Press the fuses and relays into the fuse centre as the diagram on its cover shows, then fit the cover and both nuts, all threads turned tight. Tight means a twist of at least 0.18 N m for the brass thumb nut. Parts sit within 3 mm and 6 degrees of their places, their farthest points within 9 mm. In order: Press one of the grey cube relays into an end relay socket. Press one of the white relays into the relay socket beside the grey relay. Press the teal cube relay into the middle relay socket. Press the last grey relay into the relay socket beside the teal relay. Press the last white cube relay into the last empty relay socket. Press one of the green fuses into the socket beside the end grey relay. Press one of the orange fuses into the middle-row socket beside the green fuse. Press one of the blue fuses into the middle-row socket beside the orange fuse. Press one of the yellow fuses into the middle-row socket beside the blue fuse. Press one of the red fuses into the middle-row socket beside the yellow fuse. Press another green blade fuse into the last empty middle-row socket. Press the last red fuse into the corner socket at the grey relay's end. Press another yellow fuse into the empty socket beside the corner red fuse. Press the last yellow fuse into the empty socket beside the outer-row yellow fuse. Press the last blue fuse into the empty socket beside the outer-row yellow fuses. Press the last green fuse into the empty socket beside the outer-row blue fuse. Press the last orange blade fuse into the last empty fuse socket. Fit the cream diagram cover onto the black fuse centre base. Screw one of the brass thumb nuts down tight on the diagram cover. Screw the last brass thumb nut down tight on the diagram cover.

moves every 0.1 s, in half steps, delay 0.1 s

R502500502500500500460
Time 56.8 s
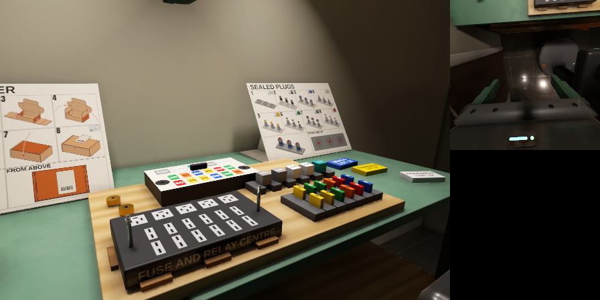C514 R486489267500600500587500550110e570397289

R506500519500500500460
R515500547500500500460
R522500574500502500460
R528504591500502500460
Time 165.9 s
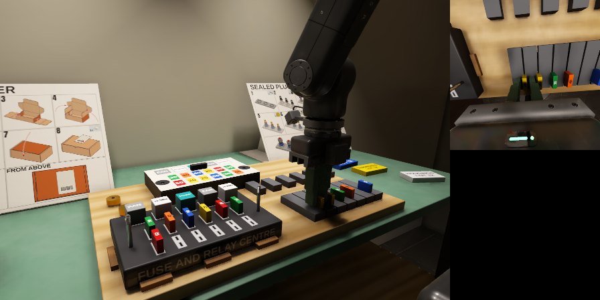C514 R548553370500600500588500548009e556407338

hold
R502494498
R500470498
R495442494
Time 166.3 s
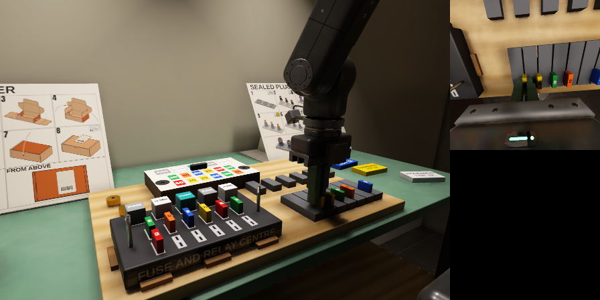C514 R548551369500600500588500548008e557407338

R474424483
R450422469
R427438456
R412458448
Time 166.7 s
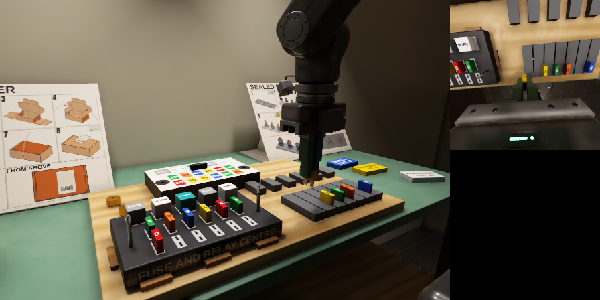C514 R540536365500600500588500547008e566400324

R405476444
R403486444
R403494442
R403500442
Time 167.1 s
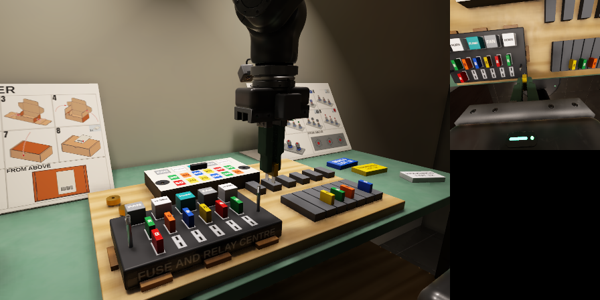C514 R519531353501600500588499548008e563399316

R401506443
R401512445
R405524446
R414538449
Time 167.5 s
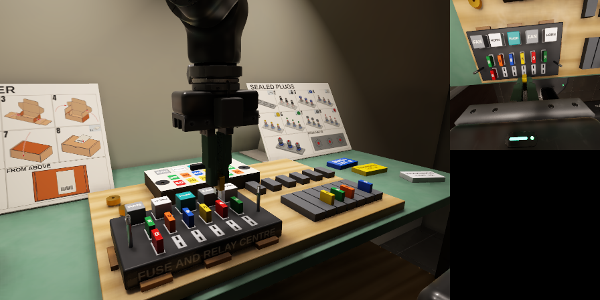C514 R498532341501600500588499548008e552403312

R442548464
R470550483
R491538495
R500522498
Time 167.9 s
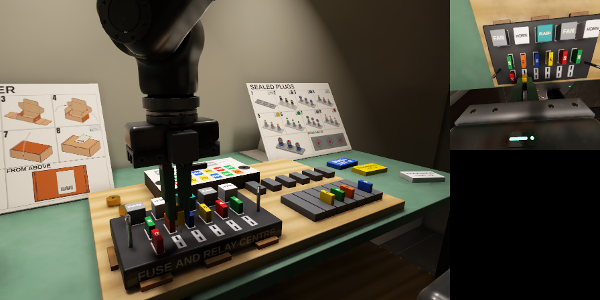C514 R486542335500600500588500548008e538409310

hold
hold
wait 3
R504500502
hold
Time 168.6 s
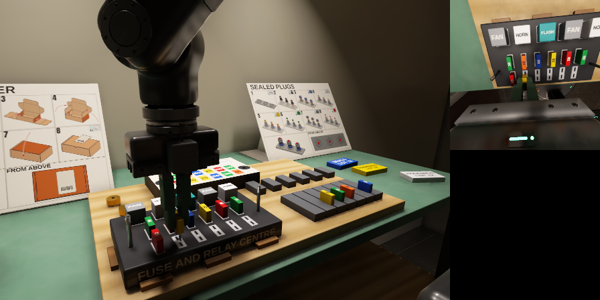C514 R487544335500600500588500548008e536411310

hold
hold
R502508500
R502518500
R502524500
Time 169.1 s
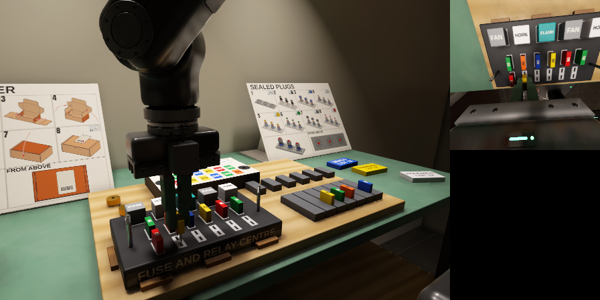C514 R487545335500600500588500548008e535411310

R502528500
R502534500
R502534500
R502522500
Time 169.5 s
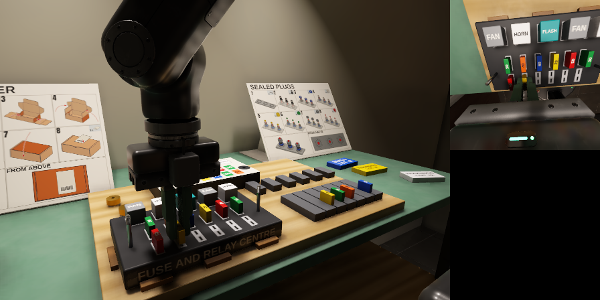C514 R487548335500600500588500548008e532413311

R502504500
R502500500
hold
hold
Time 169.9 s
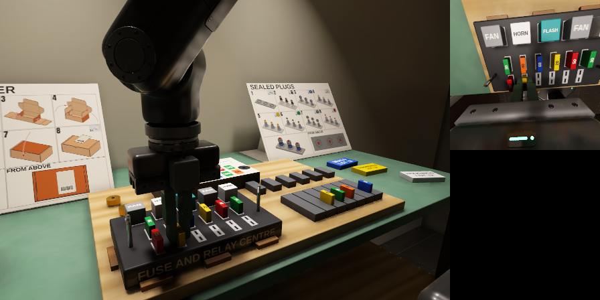C514 R487549335500600500588500548008e532413311

R502500500500500500512
hold
hold
hold
R504486502
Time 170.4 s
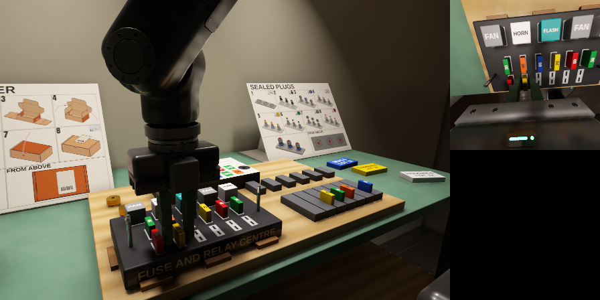C514 R487549335500600500588500547020e532413311

R504462502
R523448511
R554450530
R579460543
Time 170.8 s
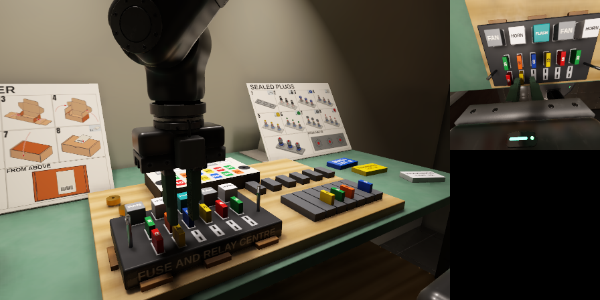C514 R490542337500600500588500548020e538410311

R590474550
R592486552
R592492552
R592494552
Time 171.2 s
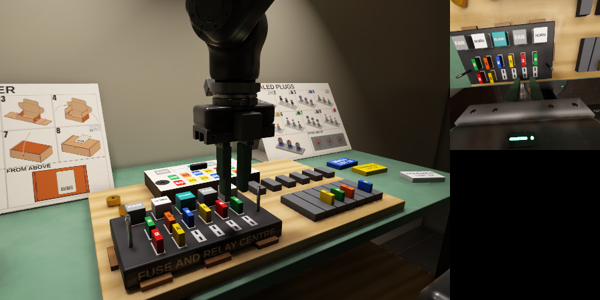C514 R509537347500600500588500548020e551403314

R592496552
R594500552
R593502554
R593506554
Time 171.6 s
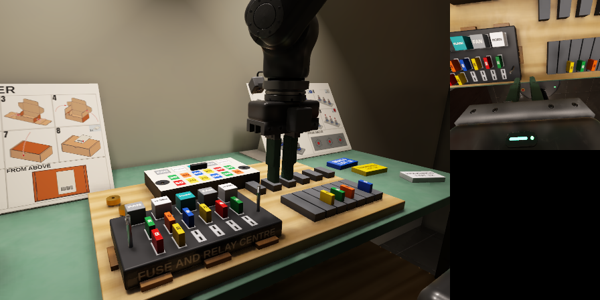C514 R529536359499600500588501548020e561400319

R592512552
R588524551
R582540547
R560552536
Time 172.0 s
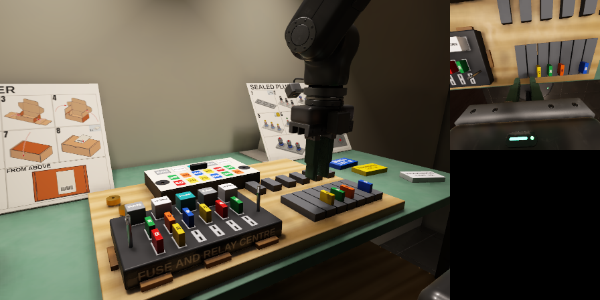C514 R549540369499600500588501547020e567400326

R532558519
R511550505
R502534500
R500516500
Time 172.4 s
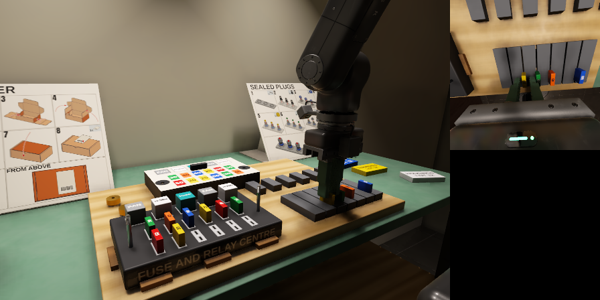C514 R555551373500600500588500548020e562406339

R500506500500500500500
hold
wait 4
R500498498
hold
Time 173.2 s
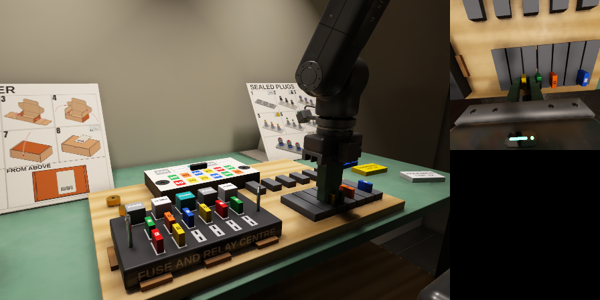C514 R555553373500600500588500548020e560407341

hold
hold
R500500498500500500480
hold
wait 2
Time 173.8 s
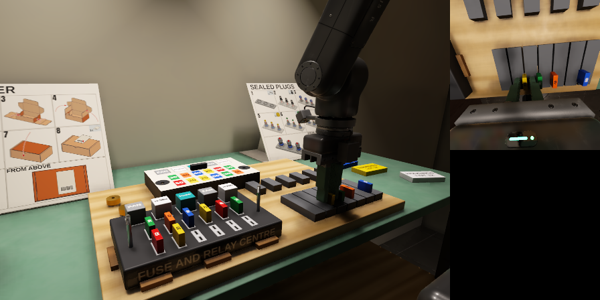C514 R554553373500600500588500548020e560407341

hold
hold
R502484500
R500456498
